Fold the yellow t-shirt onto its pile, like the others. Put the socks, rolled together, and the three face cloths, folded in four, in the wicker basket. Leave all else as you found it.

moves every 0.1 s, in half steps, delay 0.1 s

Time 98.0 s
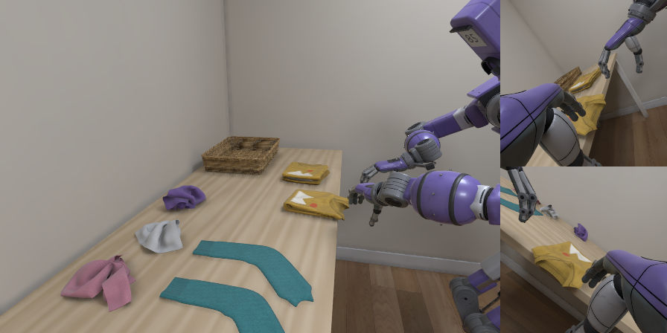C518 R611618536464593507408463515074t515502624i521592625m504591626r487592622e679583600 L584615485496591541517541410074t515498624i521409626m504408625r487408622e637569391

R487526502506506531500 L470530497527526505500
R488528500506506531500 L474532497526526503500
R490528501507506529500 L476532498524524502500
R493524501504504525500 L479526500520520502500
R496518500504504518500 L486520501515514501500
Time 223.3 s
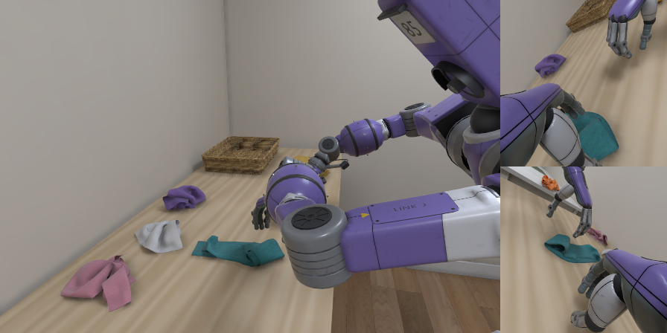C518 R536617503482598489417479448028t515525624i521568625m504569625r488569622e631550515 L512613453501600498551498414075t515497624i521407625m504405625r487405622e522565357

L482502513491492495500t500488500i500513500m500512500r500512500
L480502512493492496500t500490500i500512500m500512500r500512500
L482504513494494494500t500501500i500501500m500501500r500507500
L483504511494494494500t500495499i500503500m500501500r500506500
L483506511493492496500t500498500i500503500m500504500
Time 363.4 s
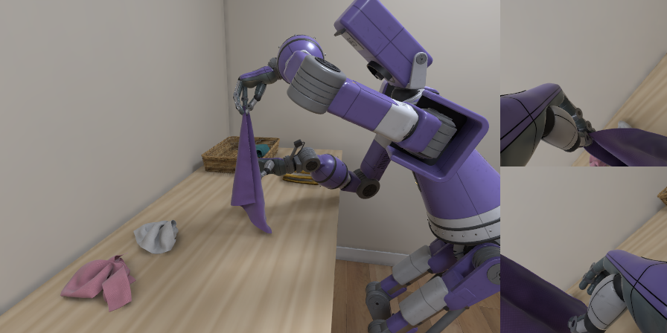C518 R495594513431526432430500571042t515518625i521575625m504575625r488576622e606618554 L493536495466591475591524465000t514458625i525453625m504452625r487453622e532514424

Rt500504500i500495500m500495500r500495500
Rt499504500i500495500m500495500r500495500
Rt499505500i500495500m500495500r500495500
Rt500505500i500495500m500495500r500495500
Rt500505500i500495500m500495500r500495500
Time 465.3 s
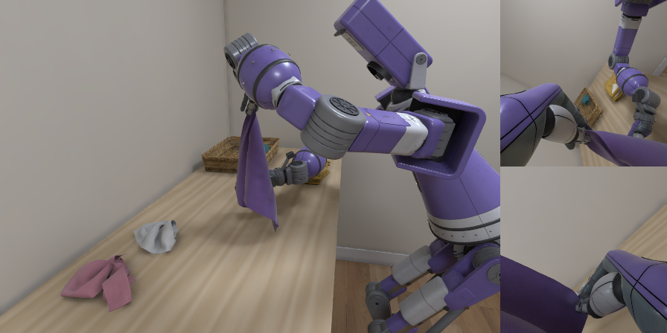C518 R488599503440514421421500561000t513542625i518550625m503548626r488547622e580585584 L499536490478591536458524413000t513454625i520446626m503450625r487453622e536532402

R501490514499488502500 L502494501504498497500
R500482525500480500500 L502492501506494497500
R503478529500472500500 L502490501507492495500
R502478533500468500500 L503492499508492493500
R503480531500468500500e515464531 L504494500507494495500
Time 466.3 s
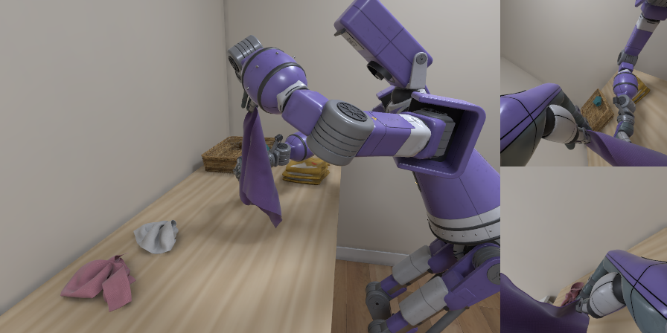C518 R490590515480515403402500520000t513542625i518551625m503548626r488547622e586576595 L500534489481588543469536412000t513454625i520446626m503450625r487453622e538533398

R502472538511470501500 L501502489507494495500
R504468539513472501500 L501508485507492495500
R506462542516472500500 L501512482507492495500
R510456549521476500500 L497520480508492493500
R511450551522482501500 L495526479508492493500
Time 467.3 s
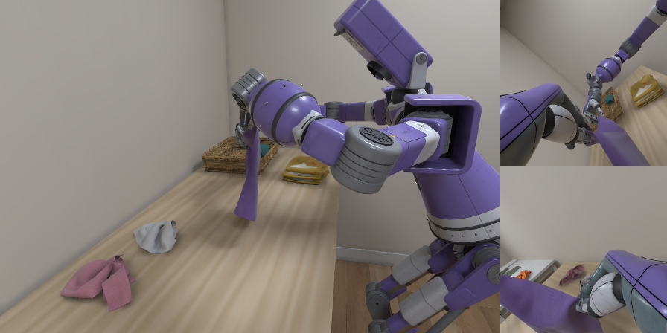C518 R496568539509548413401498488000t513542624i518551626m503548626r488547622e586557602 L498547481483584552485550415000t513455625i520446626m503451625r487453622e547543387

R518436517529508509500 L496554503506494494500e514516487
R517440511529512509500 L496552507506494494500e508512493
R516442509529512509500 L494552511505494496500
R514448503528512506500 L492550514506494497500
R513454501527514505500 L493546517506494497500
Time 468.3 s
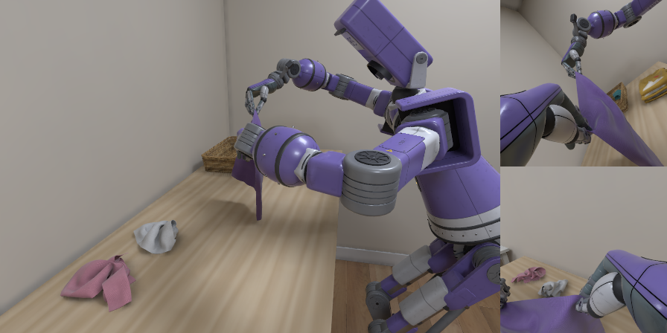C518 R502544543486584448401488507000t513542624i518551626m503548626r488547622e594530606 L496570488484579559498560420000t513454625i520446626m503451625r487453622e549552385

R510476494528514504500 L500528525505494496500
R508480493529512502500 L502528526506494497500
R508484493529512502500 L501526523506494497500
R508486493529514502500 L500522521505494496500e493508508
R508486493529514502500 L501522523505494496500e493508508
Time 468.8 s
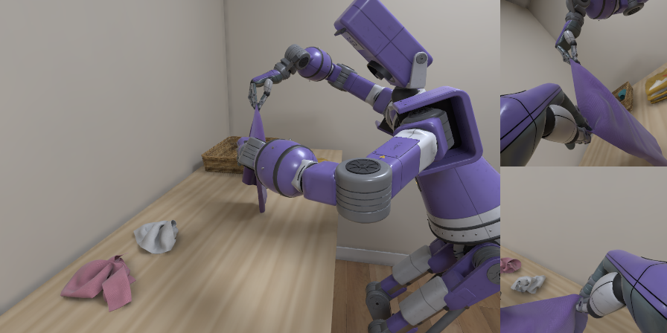C518 R504539542478594473403482515000t513543624i518552626m503548626r488547622e592521602 L496577495484577562504564423000t514454625i520446626m503451625r487453622e547557388

R506488494530512500500 L501520523506494497500e492510510
R505490496530512500500 L501522523507494495500
R506492497530512498500 L501522523507494495500
R506494497530510498500 L504520523507494495500
R505496498530510498500e474482472 L504520523506492494500
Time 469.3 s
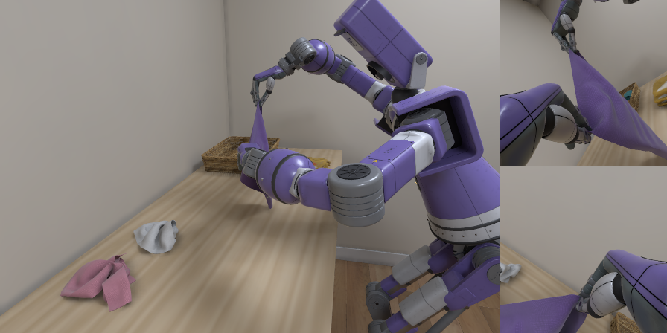C518 R506537542476597501405477521000t513543624i518552626m503548626r488547622e588512595 L496583501483573566511568427000t514454625i520446626m503451625r487453622e545560390

R505498498529510497500 L504520523506492494500
R504498500523508496500 L502516517506494497500
R504498500518504496500 L500512512504496497500e502522505
hold
hold
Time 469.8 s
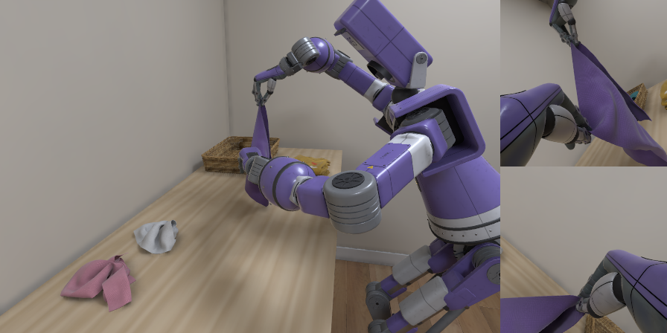C518 R507536542479595523406474522000t513543624i517552626m503548626r488547622e583507589 L497586506483571568517570431000t514455625i520446626m503451625r487453622e545565393

L500502500500498500500
hold
hold
hold
L499502497
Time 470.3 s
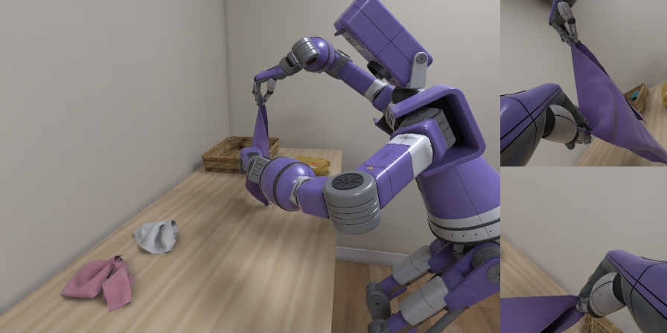C518 R507536542479595523406474522000t513543624i517552626m503548626r488547622e583507588 L497586506482571568518571431000t514455625i520446626m503451625r487453622e545565393

hold
hold
L498502495498498495500t503485494i500509496m501500499r500495501
L496504491499492490500t502508500i501492500m500487501r499486501
L493504487495486484500t501525501i501480500m501475501r499473500
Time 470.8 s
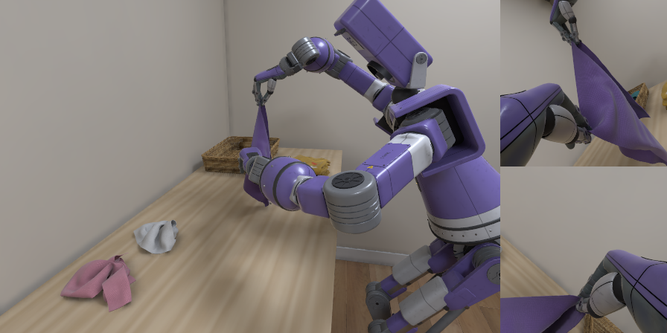C518 R507536542479595523406474522000t513543624i517552626m503548626r488547622e583507588 L497586506483571568520570431000t514455625i521445626m504449625r487450623e545565393

L495504484494482478500t501530500i500475500m501473500r500474499
R500500500 L494500481495482477500t500526499i500481499r501483499
L493502480497484473500t500512499i500492499m500492499r501492499
L492504482498490470500i500499499m500499499
L493506485501494469500
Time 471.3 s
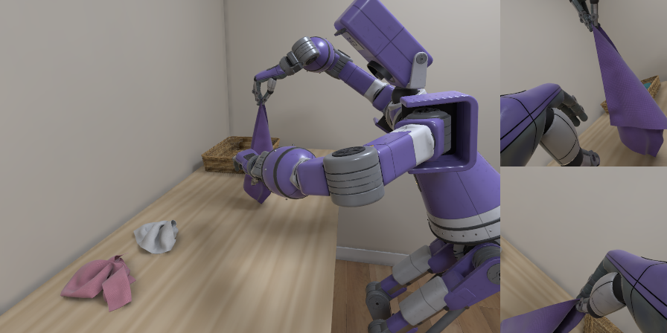C518 R507536543479595523406474522000t513543624i517552626m503548626r488547622e583507589 L495588501489577563543561434051t515486625i521420626m504420625r487421622e544551391

L492506486503496470500
L492504486503496470500
L493506487504496468500
L494506490506496469500e503518499
L494508490508498468500
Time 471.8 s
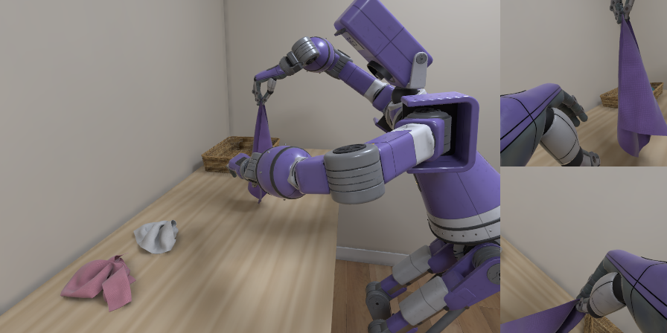C518 R507536542479595523406474522000t513543624i517552626m503548626r488547622e583507589 L494589498509575566562547437050t515486625i521421625m504421625r487420622e544550390

L494508490508498468500
L493506492510498469500e504528500
L495506493509498471500e504530502
L496508491509498471500e503528504
L495506493512498470500e505530503
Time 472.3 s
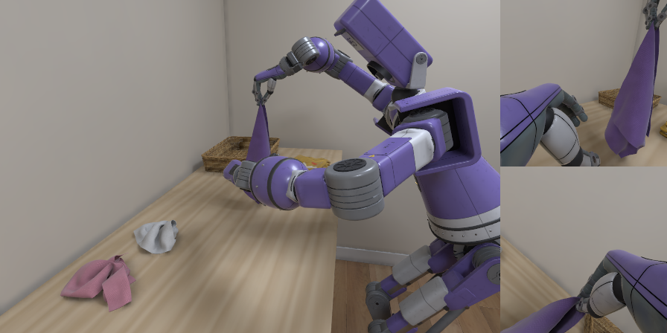C518 R507536543479595523406474522000t513543624i517552626m503548626r488547622e583507589 L494590496527564571574533442050t515486625i521421625m504421625r487420622e544557391

L495508493512498470500e503532506
L496508495512498470500e503532506
L496506495514498471500e505532507
L497508496514498471500
L497508496514498471500e507534508
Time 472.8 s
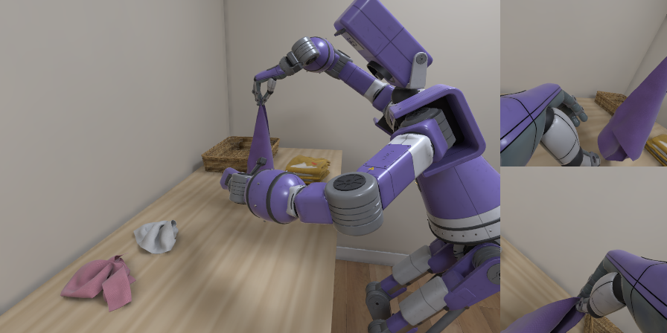C518 R507536542479595523406474522000t513543624i517552626m503548626r488547622e583507589 L493591494541546578582518446050t515486625i521421625m504421625r487420622e545565392

L497508496514498471500e506538510
L497510496515498472500e508538511
L498506499517498473500e508534511
L500508500513498475500
L500506500510500482500e507524508
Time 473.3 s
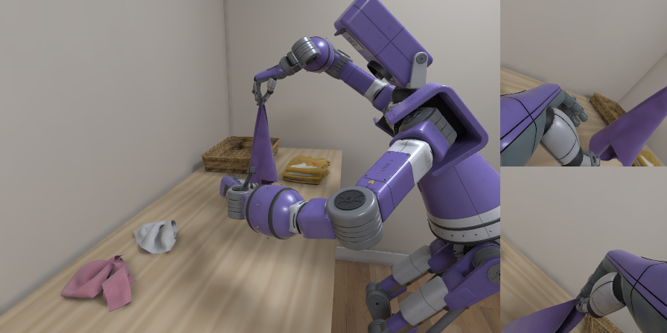C518 R507536542479595523406474522000t513543624i517552626m503548626r488547622e583507589 L493593494549523584586504449050t515486625i521421625m504421625r487420622e547574395

L498502499506500489500
hold
hold
hold
hold
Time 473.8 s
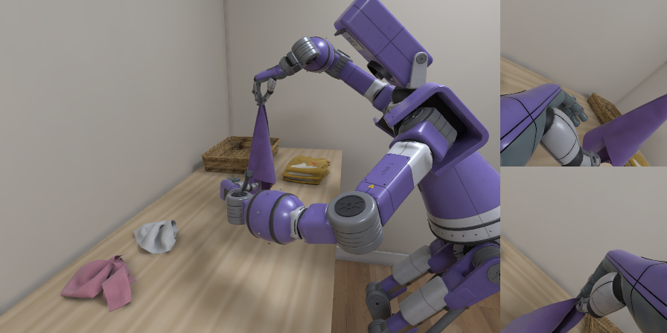C518 R507536542479595523406474522000t513543624i517552626m503548626r488547622e583507589 L493593494551517585586500449050t515486625i521421625m504421625r487420622e548577396

hold
hold
hold
hold
hold
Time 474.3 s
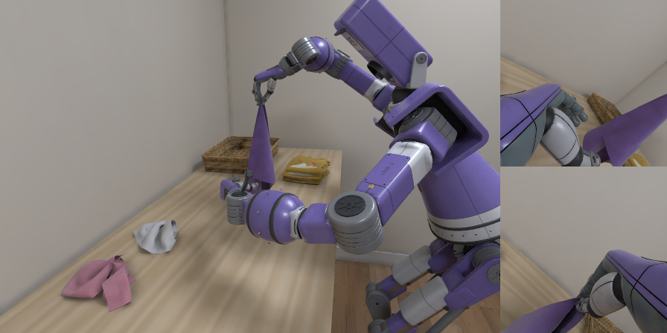C518 R507536542479595523406474522000t513543624i517552626m503548626r488547622e583507589 L493593494550517585586500449050t515486625i521421625m504421625r487420622e548577396

hold
hold
hold
hold
hold
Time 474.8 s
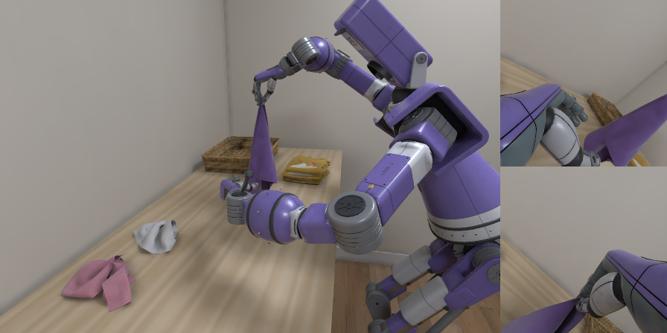C518 R507536542479595523406474522000t513543624i517552626m503548626r488547622e583507589 L493593494550517585586500449050t515486625i521421625m504421625r487420622e548577396

hold
hold
hold
hold
hold
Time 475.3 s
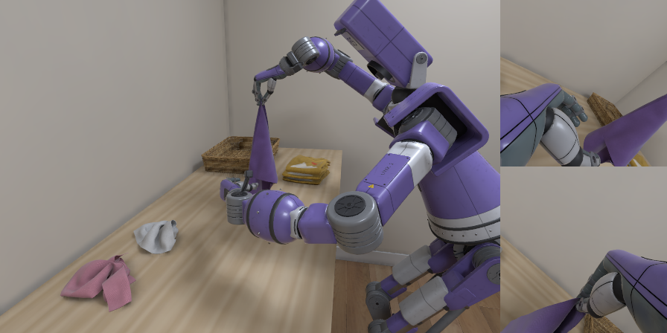C518 R507536542479595523406474522000t513543624i517552626m503548626r488547622e583507589 L493593494550517585586500449050t515486625i521421625m504421625r487420622e548577396

hold
hold
hold
hold
hold
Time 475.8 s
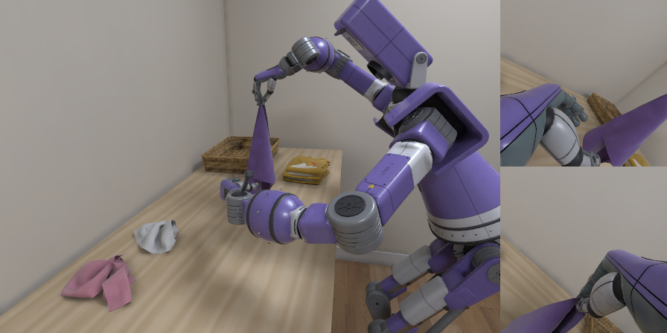C518 R507536542479595523406474522000t513543624i517552626m503548626r488547622e583507589 L493593494550517585586500449050t515486625i521421625m504421625r487420622e548577396

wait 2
R498500499500494500500
R496500498500486500500
R496500498500474500500
R496500495500468500500
R495500497500464500500
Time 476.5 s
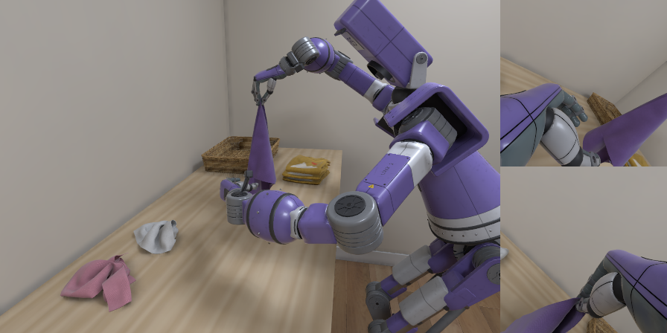C518 R506536542477595521404474512000t513543624i517552626m503548626r488547622e584509591 L493593494550517585586500449050t515486625i521421625m504421625r487420622e548577396

R496500495500464500500
R495500497500464500500
R495500497500464500500
R493500496500464500500e513520518
R493500496500464500500e512516516
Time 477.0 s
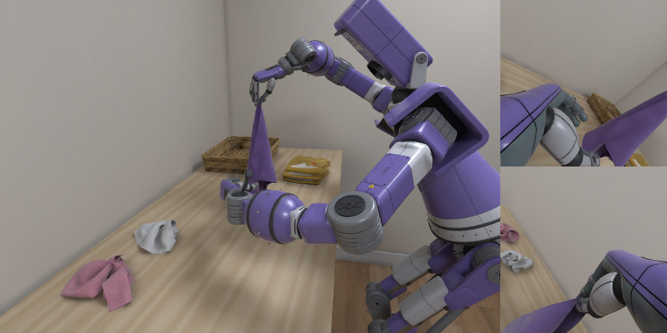C518 R505536541472595513405474481000t513543624i518552626m503548626r488547622e587515597 L493593494550517585586500449050t515486625i521421625m504421625r487420622e548577396

R495500497500464500500e509514512
R495500497500464500500
R495502497500464500500
R493500496500464500500
R493500496500462500500
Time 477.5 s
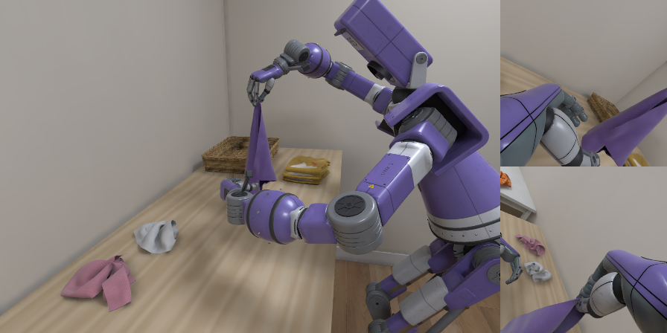C518 R503536539469595504416475452000t513543624i518552626m503547626r488547622e589519600 L493593494550517585586500449050t515486625i521421625m504421625r487420622e548577396

R493500496498464499500
R493500496500464500500
R493500496500464500500
R493500496500462500500
R493500496500464500500
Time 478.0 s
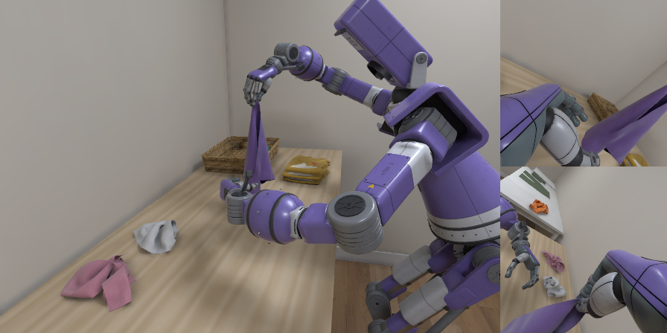C518 R501536538470595493436475427000t513543624i518552626m503547625r488547622e585525599 L493593494550517585586500449050t515486625i521421625m504421625r487420622e548577396

R495500497500472500500
R495500497500480500500
R496500498500488500500
hold
hold
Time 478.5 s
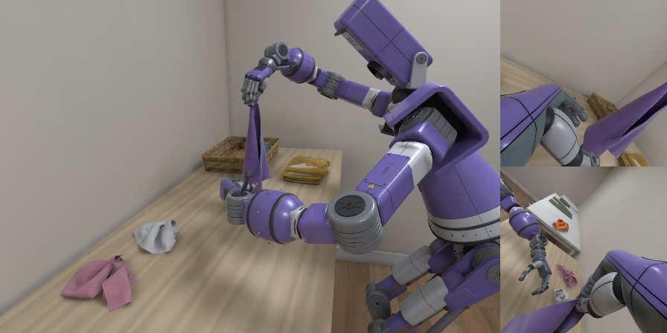C518 R500536537472595486454474415000t513543624i518552626m503547625r488547622e580528597 L493593494550517585586500449050t515486625i521421625m504421625r487420622e548577396

hold
hold
hold
hold
hold
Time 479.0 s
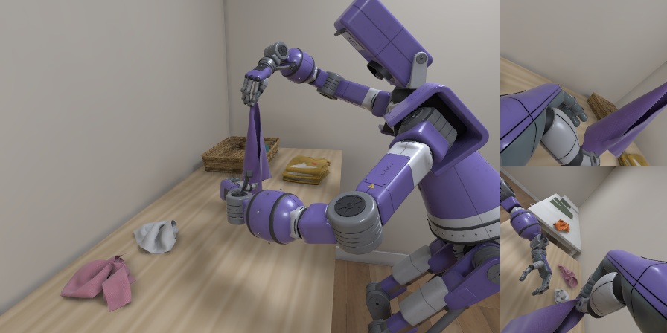C518 R500536537472595486454474415000t513543624i518552626m503547625r488547622e580528597 L493593494550517585586500449050t515486625i521421625m504421625r487420622e548577396

hold
hold
hold
hold
hold
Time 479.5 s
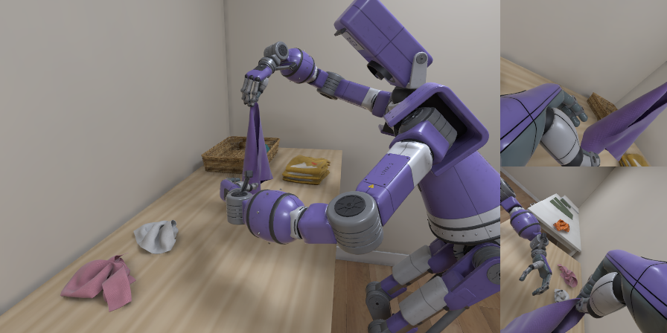C518 R500536537472595486454474415000t513543624i518552626m503547625r488547622e580528597 L493593494550517585586500449050t515486625i521421625m504421625r487420622e548577396

hold
hold
hold
hold
hold
hold
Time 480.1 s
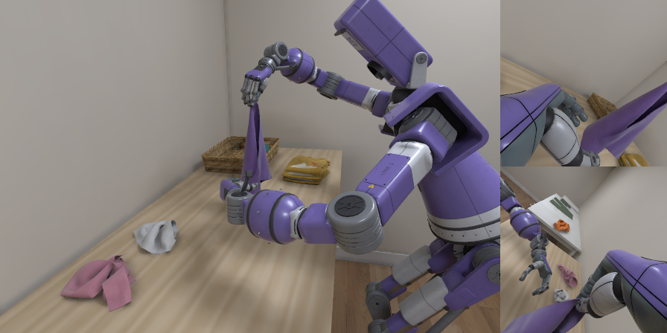C518 R500536537472595486454474415000t513543624i518552626m503547625r488547622e580528597 L493593494550517585586500449050t515486625i521421625m504421625r487420622e548577396

hold
hold
hold
hold
hold
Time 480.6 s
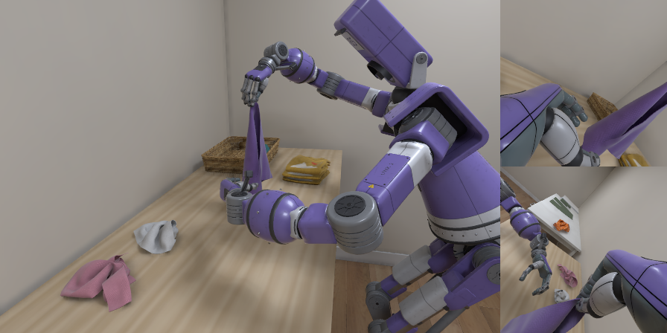C518 R500536537472595486454474415000t513543624i518552626m503547625r488547622e580528597 L493593494550517585586500449050t515486625i521421625m504421625r487420622e548577396

hold
L508492511503498499500t500498499i500501500r500501500
L513482526505494498500t500492499i500507500m500506500r500507500e509516500
Re504494502 L521472541506492497500t500487500i500512500m500511500r500512500e511524504
L526464553509490496500i500511500m500511500r500511500e511526508
L527458556512488495500t500498500i500501500m499500500r500504500e506518510
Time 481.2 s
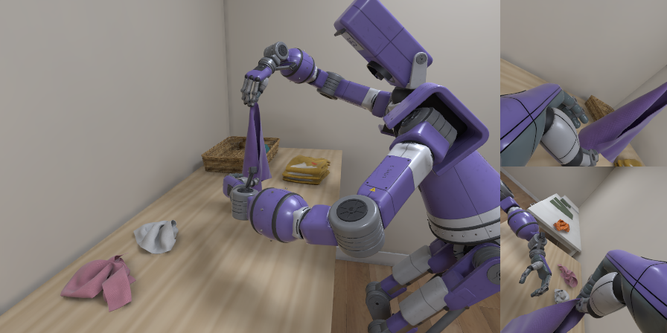C518 R500536537472595486454474415000t513543624i518552626m503547625r488547622e580528597 L495590499548514587588500452037t515479624i521427625m504426625r487427622e549580396

L529458559513486493500t501491498i500505499m500502500r500502500e498508508
L527458558512488495500t500501500i500501500m500500501
L527460556510488494500t500493499i500505499m500503500
L522466546509490496500t499502501i500500501
L517476532506494497500t500498500i500501500
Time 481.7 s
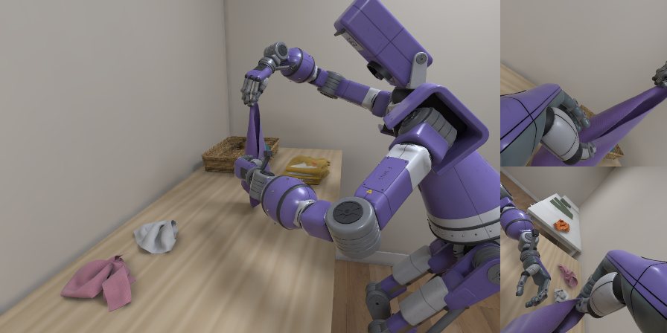C518 R500536537472595486454475415000t513543624i518552626m503547625r488547622e581527597 L502578514538503592592500462024t515472624i521434625m504431625r487433622e547581399

L509488516503496499500t501491498i500505499m500504499
L502496505t500502500i500499500m500502500
L500500500
Li500497501
hold
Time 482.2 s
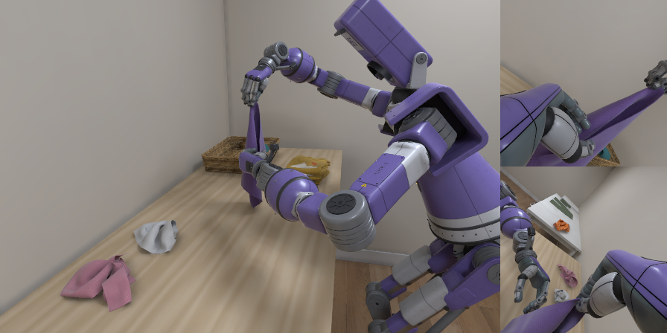C518 R500536537472595486454474415000t513543624i518552626m503547625r488547622e581527597 L504575518535500594594500465020t515470624i521435625m504434625r487433622e545578400

hold
L502500505
L504500514
L508500523
L509500525
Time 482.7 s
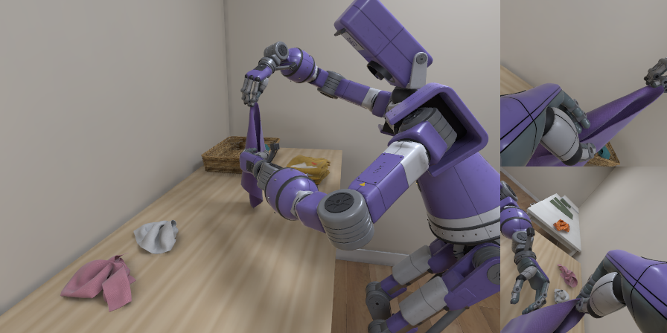C518 R500536537472595486454474415000t513543624i518552626m503547625r488547622e581527597 L505575520535500594594500465024t515473624i521434626m504434625r487433622e544578400

L510500528
L510500528
L510500524
L507500517
L502500508
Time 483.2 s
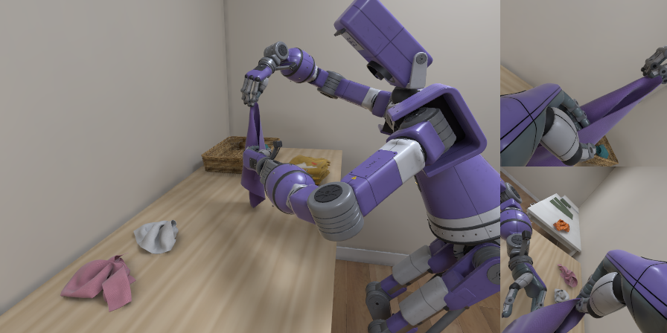C518 R500536537472595486454475415000t513543624i518552626m503547625r488547622e581527597 L507575527535500594594500465024t515473624i521434626m504434625r487433622e540575404

hold
hold
hold
hold
hold
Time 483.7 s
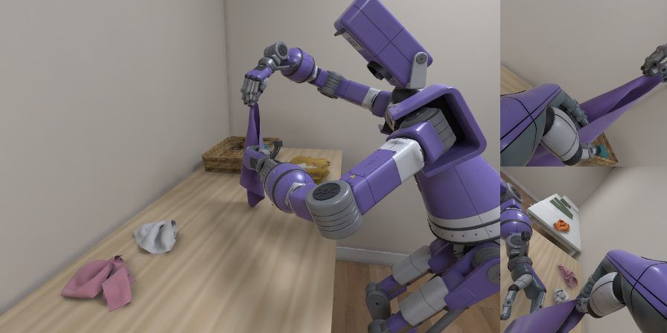C518 R500536537472595486454474415000t513543624i518552626m503547625r488547622e581527597 L507575528535500594594500465024t515473624i521434626m504434625r487433622e539574405

hold
hold
hold
hold
hold
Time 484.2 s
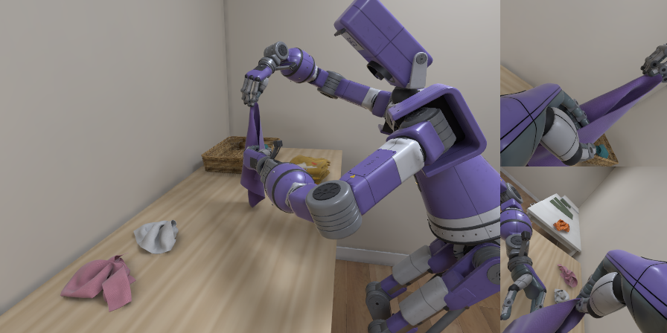C518 R500536537472595486454474415000t513543624i518552626m503547625r488547622e581527597 L507575528535500594594500465024t515473624i521434626m504434625r487433622e539574405

hold
hold
hold
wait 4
L500508500500504500500
L499518497501506498500
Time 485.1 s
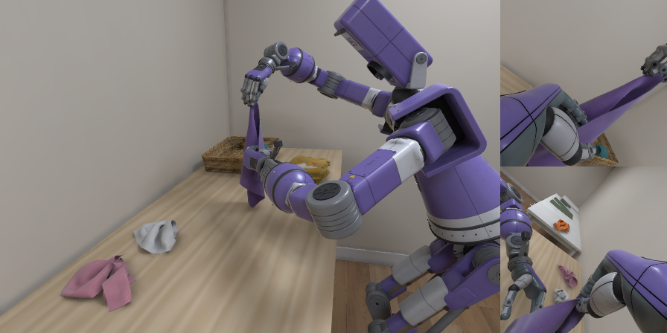C518 R500536537472595486454474415000t513543624i518552626m503547625r488547622e581527597 L507575528535500594594500465024t515473624i521434626m504434625r487433622e539574405

L498530495501510498500
L498534492500512500500
L496540491500512500500
L496540491500512500500
L495538493499512502500
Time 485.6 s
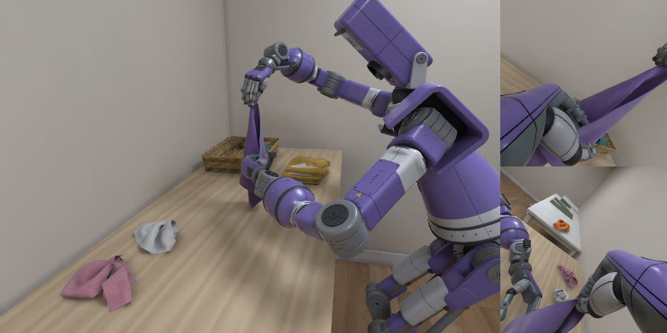C518 R500536537472595486454474415000t513543624i518552626m503547625r488547622e581527597 L507584526544500590590499456024t515473624i521434626m504434625r487433622e545587408

L495538493499512502500
L492540493497512501500
L494538494496512503500
L494530494496510503500
L496520495497506501500
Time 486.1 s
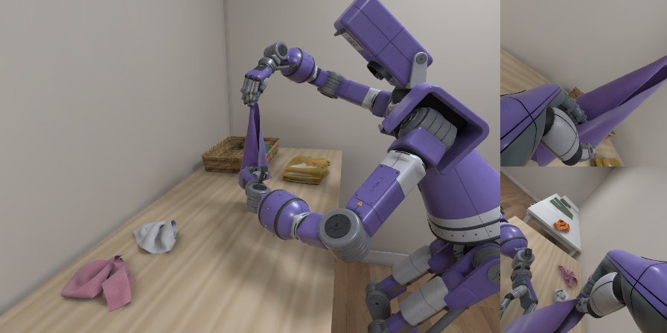C518 R500536537472595486454474415000t513543624i518552626m503547625r488547622e581527597 L506594524554503584584500446024t515473624i521434626m504434625r487433622e548594413

L496512498
hold
hold
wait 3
Lt500497500i500504500m500503500r500504500
Lt500496500i500506500m500504500r500505500
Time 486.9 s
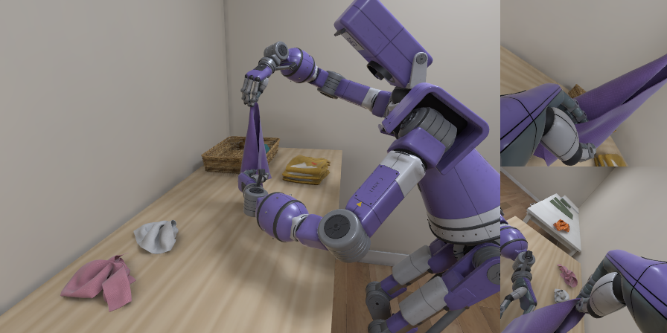C518 R500536537472595486454474415000t513543624i518552626m503547625r488547622e581527597 L505596523555504583583500445024t515473624i521434626m504434625r487433622e548595414

Lt500496500i500506500m500505500r500505500
Lt500496500i500506500m500505500r500505500
Lt500497500i500506500m500505500r500505500
Lt500497500i500506499m500505500r500505500
Lt500497500i500506499m500505500r500505500
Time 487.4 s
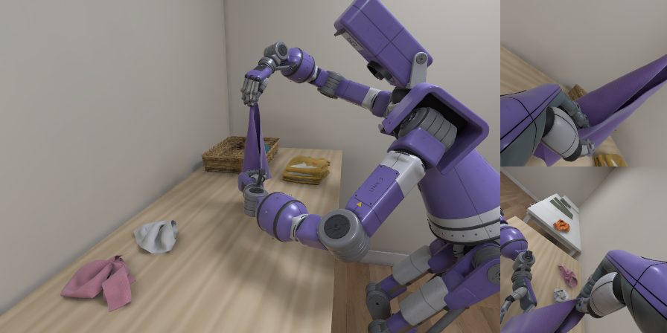C518 R500536537472595486454474415000t513543624i518552626m503547625r488547622e581527597 L505596523555504583583500445009t515467624i521444626m504442625r487441622e548595414

Lt500496500i500505500m500505500r500505500
Lt500496500i500504500m500505500r500506500
Lt500496500i500505499m500505500r500506500
Lt500495500i500505499m500505500r500506500
Lt500494500m500506500
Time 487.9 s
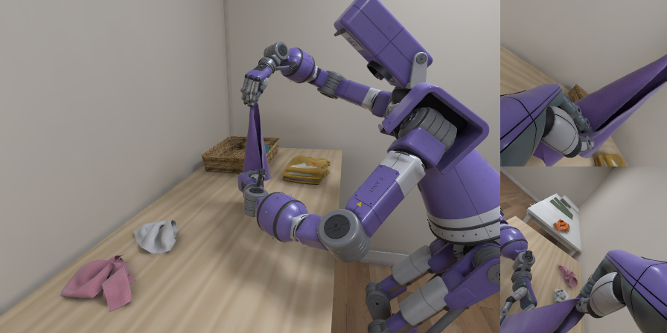C518 R500536537472595486454474415000t513543624i518552626m503547625r488547622e581527597 L505596523555504583583500445000t515464625i522449626m504448626r487450622e548595414

Lt500495499i499503499m500503499
Lt501487496i498508497m501505497
Lt502478492i498513495m501507496
Lt503474489i498516493m501509495
hold
hold
